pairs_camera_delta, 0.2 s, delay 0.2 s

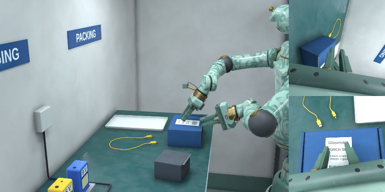R 194 105 1743, -56 80 23, 2 -26 97, 40. L 262 114 1557, -87 28 40, -36 -93 -12, 13. Base. Camera 670, -2 -97 -26

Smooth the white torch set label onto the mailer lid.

R: position x=+14 y=+14 z=+1 rotation rx=-0.1 ry=+0.1 rz=-0.1 | L: position x=-1 y=+0 z=-3 rotation rx=-0.2 ry=+0.2 rz=-0.2 | base forward=+0 left=+0 turn_left=+0.0
